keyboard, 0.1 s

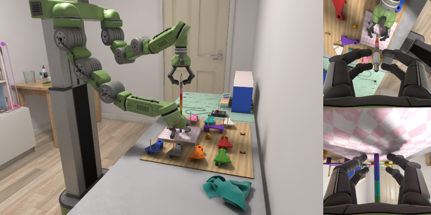R 93 479 1112, 26 61 75, -94 0 33, 44, tips 18 -30 146, 18 30 146, -18 29 147, -18 -29 147. L 92 255 1126, 1 100 0, -100 1 3, 19, tips 18 17 130, 18 -18 130, -18 -17 130, -18 17 130. Base. Camera 1310, 0 31 95, 100 1 0

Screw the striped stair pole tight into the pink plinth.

R> z3 L> a3 s1 q9 x1
